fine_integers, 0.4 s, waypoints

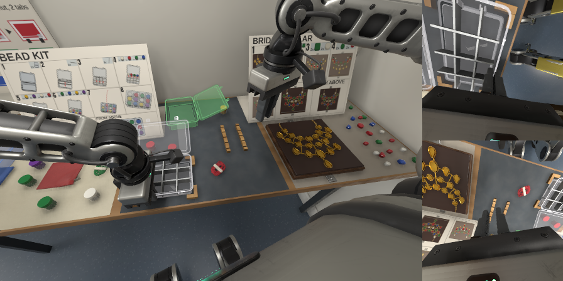R 350 -280 172, 0 0 -100, -20 98 0, 16. L 321 45 30, 0 0 -100, -96 27 0, 2. Base. Head -23 49. Camera 112 -31 429, 61 -26 -75, -39 -92 0
34989,-27955,17208,3195,-31212,34,1572,32083,4548,2995,-19020,24981,20,185,0,0,0,-4045,8493

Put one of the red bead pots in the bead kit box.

34987,-27954,17215,3195,-31214,34,1572,32271,5007,7052,-19127,24911,30,39,-5,1,2,-4045,8491
